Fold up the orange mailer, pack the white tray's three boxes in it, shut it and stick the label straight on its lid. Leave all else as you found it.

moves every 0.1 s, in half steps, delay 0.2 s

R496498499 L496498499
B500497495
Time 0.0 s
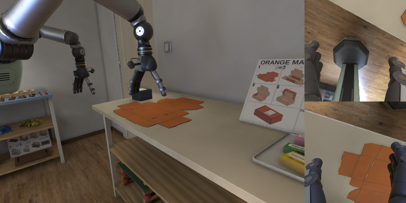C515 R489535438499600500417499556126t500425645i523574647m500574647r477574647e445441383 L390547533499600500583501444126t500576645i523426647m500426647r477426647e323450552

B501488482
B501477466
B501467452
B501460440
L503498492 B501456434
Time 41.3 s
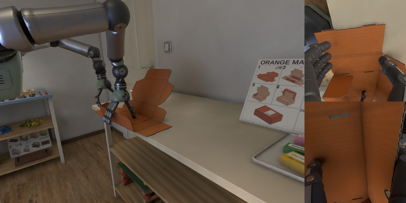C515 R452573472491599494418489444126t500425646i523574647m500573647r477574646e468465413 L422567536513598484589496546092t500556645i523446647m500446647r477446646e346464555

L515498508
Rt500506502 L543498528
Rt500506502 L560500536
Rr500498501 L564500533
L559500510
Rr500497501 L548500476
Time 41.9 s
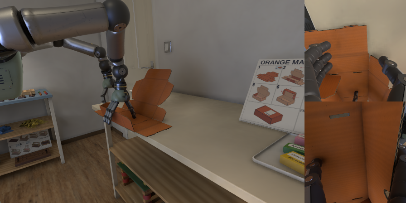C515 R452573472491599494418489444126t500425645i523574647m500574647r477576647e468465413 L432567542512598483589497546092t500556645i523446647m500446647r477446646e353464553

Rt500506502 L523502449506500503500
Rr500497500 L490502436513500508500
L469502433518500513500e524480483
L459502432518500515500e531478478
L471506431516500512500
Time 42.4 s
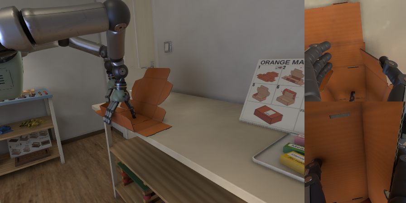C515 R452573472491599494418489444126t500425645i523574647m500574647r477573647e468465413 L437568533509599490589497546093t500557645i523446647m500446647r477446646e364465548

L497508431511500510500
Rr500501500 L523510433
L541510433t500498501
Rr500501500 L550506432
L552504432
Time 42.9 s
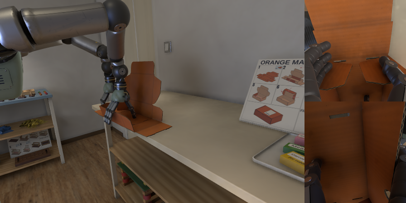C515 R452573472491599494418489444126t500425645i523574647m500574647r477573647e468465413 L437570514500600500589500546092t500556645i523446647m500446647r477446646e377463539

L525498467
L478492525t500501500
L445486563500500498500e443484545
L436488568501498496500e431480549
L440490554499492490500
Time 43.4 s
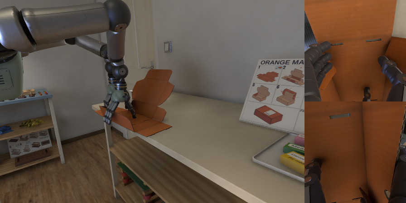C515 R452573472491599494418489443126t500425645i523574647m500574647r477574646e468465413 L440570510500600500589500546091t500554646i523446647m500446647r477446646e382464536

Rt500506503 L440492542498486484500
L437494534499482478500
L438496526498478473500
L441498520498478471500
L441498520498478471500
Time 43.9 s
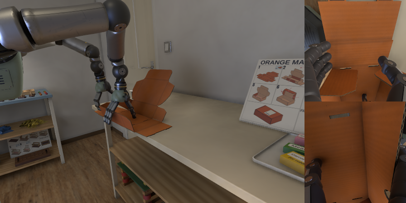C515 R452573472491599494418489444126t500424645i523574647m500574647r477574646e468465413 L422568523518598500580486558091t500555645i523446647m500446647r477446646e351463553

L443498519498478473500
L443500517498478473500
L447506517498478473500
Rt500505502 L453514518498478473500e378558492
L461524517498478471500
